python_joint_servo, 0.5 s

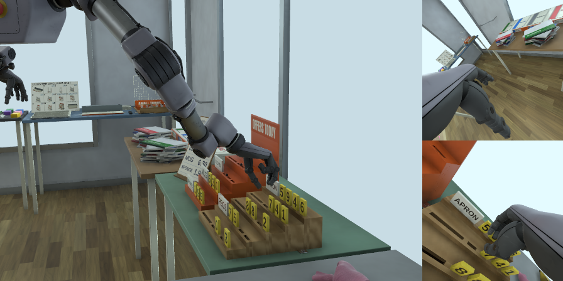R joints -38 46 79 -20 -43 101, 204 -689 149, -7 -26 -96, 50 -84 19, 20, tips 15 29 125, 22 64 125, 5 64 126, -11 40 66, -27 38 60. L joints 24 24 90 24 -77 0, 593 425 346, 0 0 -100, -100 0 0, 96, tips 15 12 123, 26 -105 124, 5 -106 125, -16 -106 122, -40 -102 103. Torso joints 715. Base. Camera -1168 -868 547, 95 24 -19, 24 -97 -2
right.servo_j([-0.658, 0.795, 1.381, -0.355, -0.753, 1.771])
right.gripper.move(0.020)
right.move_thumb(0.015, 0.029, 0.125)
right.move_index(0.022, 0.064, 0.125)
right.move_middle(0.005, 0.064, 0.126)
right.move_ring(-0.011, 0.040, 0.066)
right.move_little(-0.027, 0.038, 0.060)
left.servo_j([0.415, 0.424, 1.567, 0.425, -1.337, -0.001])
left.gripper.move(0.096)
left.move_thumb(0.015, 0.012, 0.123)
left.move_index(0.026, -0.105, 0.124)
left.move_middle(0.005, -0.106, 0.125)
left.move_ring(-0.016, -0.106, 0.122)
left.move_little(-0.040, -0.102, 0.103)
torso.move(0.715)
base.move(0.000, 0.000, 0.000)

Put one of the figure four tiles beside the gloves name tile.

right.servo_j([-0.767, 0.841, 1.188, -0.495, -0.551, 2.025])
right.gripper.move(0.021)
right.move_thumb(0.015, 0.029, 0.124)
right.move_index(0.022, 0.065, 0.125)
right.move_middle(0.005, 0.065, 0.125)
right.move_little(-0.027, 0.037, 0.060)
left.servo_j([0.415, 0.424, 1.567, 0.424, -1.337, -0.002])
